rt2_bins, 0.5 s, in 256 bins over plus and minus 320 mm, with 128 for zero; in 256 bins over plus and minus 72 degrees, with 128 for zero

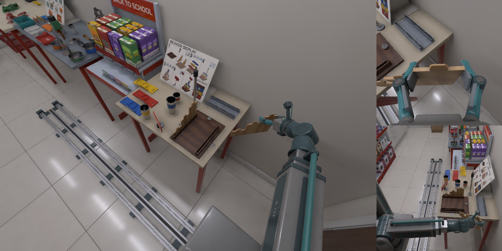R 662 226 995, 54 61 -58, 75 -66 1, 71. Base. Camera 11 216 1638, 45 37 -81, 64 -77 0

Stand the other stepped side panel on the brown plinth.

0 107 168 124 128 129 166 94 128 128 128
